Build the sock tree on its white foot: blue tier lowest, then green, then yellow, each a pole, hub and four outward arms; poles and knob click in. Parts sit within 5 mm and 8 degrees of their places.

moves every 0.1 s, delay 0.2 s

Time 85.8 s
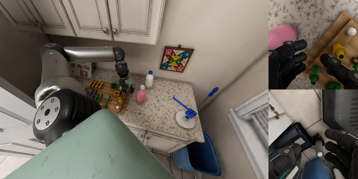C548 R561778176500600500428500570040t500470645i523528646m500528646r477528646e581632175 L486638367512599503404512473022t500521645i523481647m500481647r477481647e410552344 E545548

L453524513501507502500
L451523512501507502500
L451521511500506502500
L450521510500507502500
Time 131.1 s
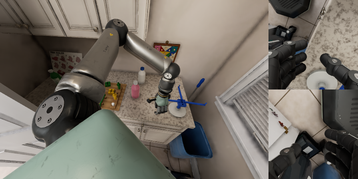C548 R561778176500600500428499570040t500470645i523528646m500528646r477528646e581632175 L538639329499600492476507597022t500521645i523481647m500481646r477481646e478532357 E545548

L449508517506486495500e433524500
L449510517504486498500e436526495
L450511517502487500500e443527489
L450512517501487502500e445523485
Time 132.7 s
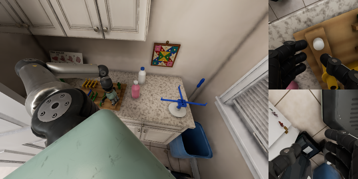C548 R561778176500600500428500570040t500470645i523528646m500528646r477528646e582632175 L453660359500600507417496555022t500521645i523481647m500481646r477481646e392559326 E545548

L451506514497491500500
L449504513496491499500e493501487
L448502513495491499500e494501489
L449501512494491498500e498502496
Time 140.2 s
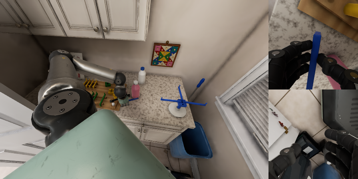C548 R561778176500600500428500570040t500470645i523528646m500528646r477528646e582632175 L483659356503594533476469592006t500513644i523491646m500490647r477489646e414559346 E545548

L543504489501521502500
L541503489501521502500
L542501490502521502500
L541499491502521503500
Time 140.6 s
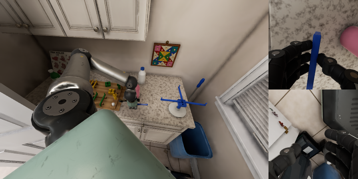C548 R561778176500600500428500570040t500470645i523528646m500528646r477528646e582632175 L500661352509594532503468595006t500514644i523491646m500490647r477489646e432561356 E545548

L541498492502521503500
L541496493502521503500e540497504
L540495493503521503500
L540494493503521503500
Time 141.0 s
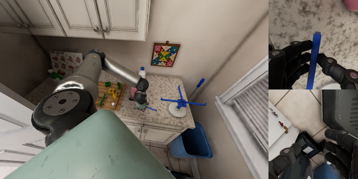C548 R561778176500600500428500570040t500470645i523528646m500528646r477528646e581632175 L520661348515594531538466586006t500514644i523491646m500490647r477489646e449563360 E545548

L540493493503521503500
L541491493503521504500
L541490493501520506500
L542488493499520508500
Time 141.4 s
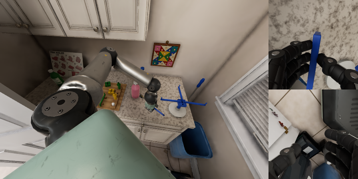C548 R561778176500600500428500570040t500470645i523528646m500528646r477528646e581632175 L538659345520594529565465568006t500514644i523491646m500490647r477489646e465561361 E545548

L541487493498520510500
L543484492497520512500e550484487
L543483492496519513500e557473480
L544481492495519513500e557472475
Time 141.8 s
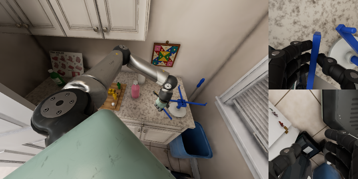C548 R561778176500600500428500570040t500470645i523528646m500528646r477528646e581632175 L556654343515596522586476545006t500514644i523491646m500490647r477489646e483558359 E545548

L543480492495518512500e555474469
L543480492495519511500e555474462
L543481492496520509500e551479458
L542482492497520507500e548488455
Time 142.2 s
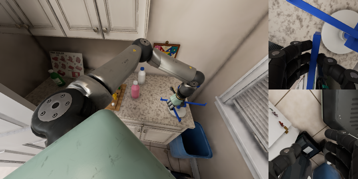C548 R560778176500600500428499570040t500470645i523528646m500528646r477528646e580632175 L575647339501599513598497519006t500514644i523491646m500490647r477489646e507547348 E545548

L535489493499517504500
L528496494500514501500
L516505497500509500500
L507509499500505500500
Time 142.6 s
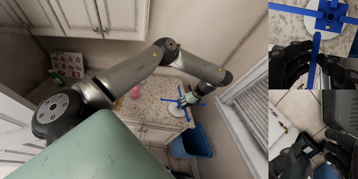C548 R560778176499600500428499570040t500470645i523528646m500528646r477528646e580632176 L592641336494599510599507491006t500514644i523491646m500490647r477489646e526540331 E545548

L501506500
hold
hold
Lt500478489m500515493r500513494
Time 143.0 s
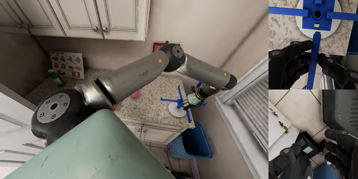C548 R560778176500600500428499570040t500470645i523528646m500528646r477528646e581632175 L596644336495599510599507485006t500514644i523491646m500490647r477489646e531543326 E545548

hold
hold
L497500500
L496500501
hold
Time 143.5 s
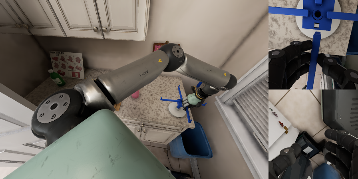C548 R560778176500600500428499570040t500470645i523528646m500528646r477528646e581632175 L596644336495599510599507485006t500514644i523491646m500490646r477489646e531543326 E545548

hold
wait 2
L499500502499499501500
L499501504
L499502504500499502500
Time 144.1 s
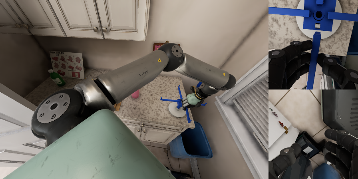C548 R560778176500600500428499570040t500470645i523528646m500528646r477528646e581632175 L596644336495599510599507485006t500514644i523491646m500490646r477489646e530543327 E545548

L499502504500498502500
L499501504
L499501504500499501500
L499502504500499501500
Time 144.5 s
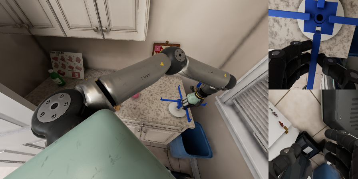C548 R560778176500600500428499570040t500470645i523528646m500528646r477528646e581632175 L596645338492599509599509487006t500514644i523491646m500490646r477489646e533545324 E545548

L499504503500499501500
L498505502
L498505500
L498504500
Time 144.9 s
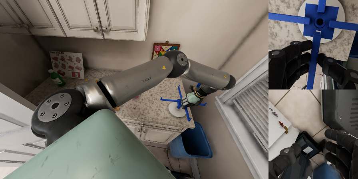C548 R560778176500600500428499570040t500470645i523528646m500528646r477528646e581632175 L597646339490599509599511489006t500514644i523491646m500490646r477489646e534548322 E545548

L497504500
L497504500
L498505499i500514493
L499505499500499500500
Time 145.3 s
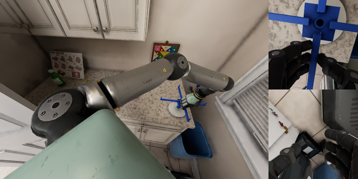C548 R560778176500600500428499570040t500470645i523528646m500528646r477528646e581632175 L596649340490599509599511489006t500514644i523491646m500490646r477489646e535549321 E545548

L499505499500498500500
L499504499500498500500
L499504499500498500500
L498504499
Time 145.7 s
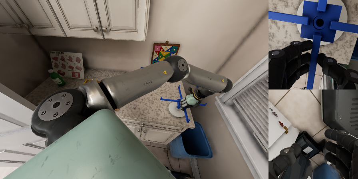C548 R560778176500600500428499570040t500470645i523528646m500528646r477528646e581632175 L597651339490599509599511490006t500514644i523491646m500490646r477489646e535552320 E545548

L498503499500499500500
hold
hold
hold
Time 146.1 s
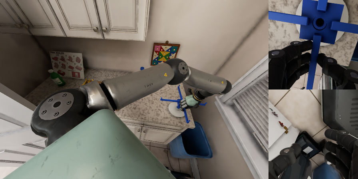C548 R560778176500600500428499570040t500470645i523528646m500528646r477528646e581632175 L597653339489599509599512492006t500514644i523491646m500490646r477489646e536553319 E545548

Lt500481491i500512495m500512494r500512495
Lt500492497i500505498m500505498r500505498
Lt500501500i500499500m500499500r500499500
hold
Lm500499500r500499500
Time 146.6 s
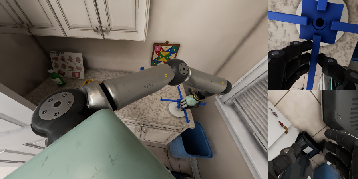C548 R560778176500600500428499570040t500470645i523528646m500528646r477528646e581632175 L597653339489599509599512493007t500514644i523491646m500490646r477488646e536554319 E545548

Lt500501500i500499500
Lt500502500i500498500m500498500r500498500
Lt500506500i500493500m500494500r500495500
Lt500507500i500492500m500493500r500495500
Lt500504500i500494500
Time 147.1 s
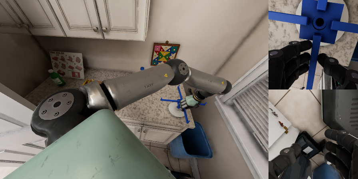C548 R560778176500600500428499570040t500470645i523528646m500528646r477528646e581632175 L597653339489599509599512493011t500516644i523489646m500488647r477486646e536554319 E545548

Lt500501500m500497500
Lr500499500
hold
L498496500
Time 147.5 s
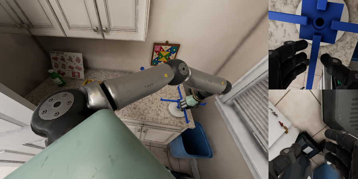C548 R560778176500600500428499570040t500470645i523528646m500528646r477528646e581632175 L597653339489599509599512492023t500521644i523482646m500481647r477482647e536554319 E545548

L498491500
L498486500
L497482500
L497483500
L497487499
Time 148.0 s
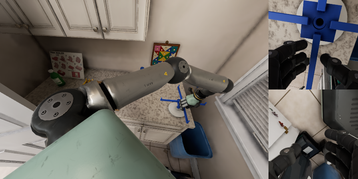C548 R560778176500600500428499570040t500470645i523528646m500528646r477528646e581632175 L597650339489599509599511493023t500521644i523481646m500481647r477481647e536551319 E545548

L498492499
hold
hold
hold
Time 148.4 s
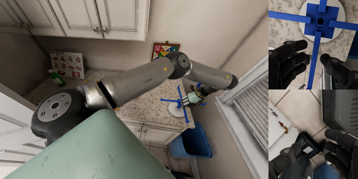C548 R560778176500600500428499570040t500470645i523528646m500528646r477528646e581632175 L597644339489599509599511492023t500521644i523481646m500481647r477481647e535547320 E545548

Lt500501501i500497501m500499500r500497501
Lt500512504i500483504m500488503r500483504
Lt500527506i500455503m500468505r500455503
Lt500543502i500432490m500454501r500432490
Lt500546497i500440484m500456497r500440484
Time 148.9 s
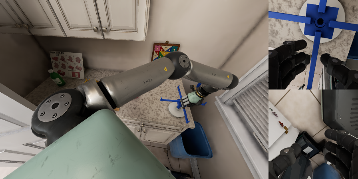C548 R560778176500600500428499570040t500470645i523528646m500528646r477528646e581632175 L597645339489599509599512492027t500523646i523478648m500479647r477477648e535547320 E545548

Li500462484
Li500482489r500483490
Li500490493r500489492
Li500493494r500492494
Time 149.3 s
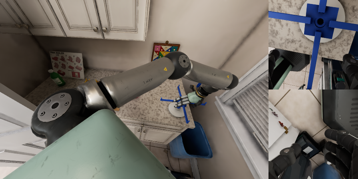C548 R560778176500600500428499570040t500470645i523528646m500528646r477528646e581632175 L597645339489599509599512492119t500567648i523410638m500430648r477410639e535548320 E545548

L497497500500499499500t500499499i500494495m500502499r500493495
L494493500500498499500t500495499i500496497m500506499
L486490501500495500500t500492500m500509500
L473491501499489500500t500490500m500510500
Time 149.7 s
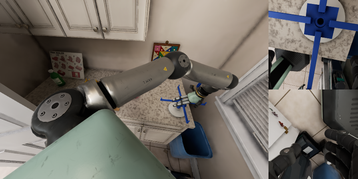C548 R560778176500600500428499570040t500470645i523528646m500528646r477528646e581632175 L597644339489599509599512493126t500575645i523401632m500426647r477400631e535547321 E545548

L460493503498483499500t500490500m500510500
L451496504498479498500t500491500m500511500e459485542
L445498504498477498500t500493500m500511500e453489542
L445501502498476498500t500494500m500511500e450497539
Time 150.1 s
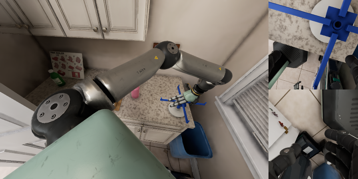C548 R560778176499600500428499570040t500470645i523528646m500528646r477528646e580632176 L587641340489599506599511508108t500564645i523397629m500439647r477399631e525542333 E545548

L446503502498476497500t500494500m500511500e448503535
L447504503498475497500t500493499m500511499e446505531
L449506503498475498500t500492499m500511499
L452508503498476498500t500492499m500511500
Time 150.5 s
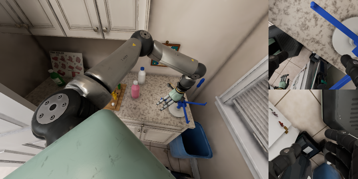C548 R560778176500600500428499570040t500470645i523528646m500528646r477528646e581632175 L564641341492600501590507542087t500556646i523398629m500451647r477399631e503539349 E545548

L452511504498476498500t500492500m500512501
L454512505498475498500t500491500m500512500
L455512506498475498500t500491500m500510500
L457513507499476497500t500491500m500505500
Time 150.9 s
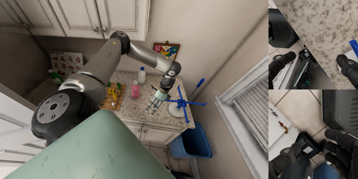C548 R561778176500600500428499570040t500470645i523528646m500528646r477528646e581632175 L544645342497600496569505572067t500548645i523398629m500464647r477399631e480544359 E545548

L459513508499476497500t500490500m500503500
L461514509499476498500t500489500m500502500
L462514511500476498500t500488500
L462513513500476498500t500495499i500501501m500509498r500499499
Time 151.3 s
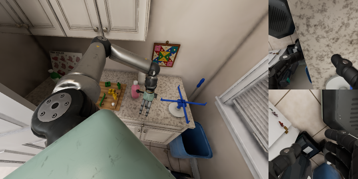C548 R561778176500600500428500570040t500470645i523528646m500528646r477528646e581632175 L525651346503600494537505593048t500539645i523398629m500473647r477399631e456550361 E545548

L462512514500476497500t500499500i500499500m500501500
L462509516501475497500t500498500m500499500r500498498
L463506517501476498500t500497500
L463503519501476498500
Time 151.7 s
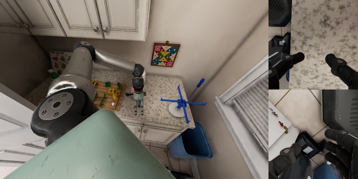C548 R561778176500600500428500570040t500470645i523528646m500528646r477528646e581632175 L511656351508600495506505600035t500530645i523398629m500478646r477399631e435554357 E545548

L463500521501475498500
L464497522501476498500
L462494523502475498500
L462491523502476498500
